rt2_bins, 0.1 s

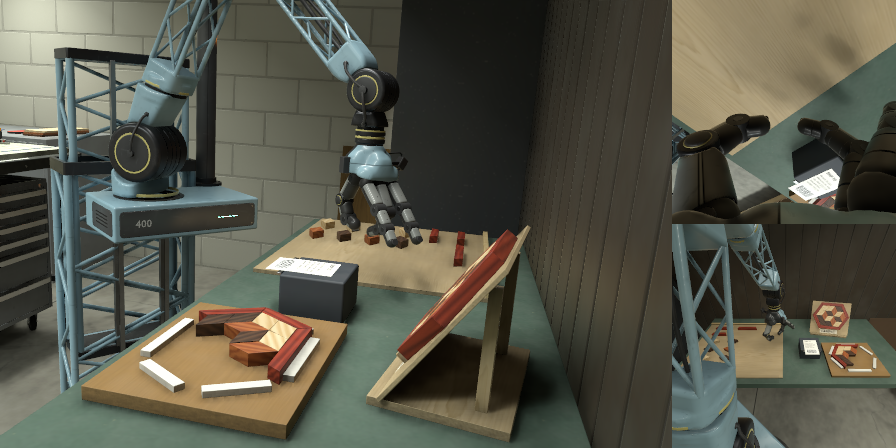R 543 255 102, 0 -1 -100, 100 -7 0, 33, tips 0 -29 158, 30 125 157, 0 27 161, -30 125 157. Base. Camera 1388 -508 361, -76 62 -21, 62 78 6

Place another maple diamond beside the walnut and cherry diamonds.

0 116 147 128 129 128 133 199 128 128 128 128 128 128 128 128 128 128 128 128 128 128 128
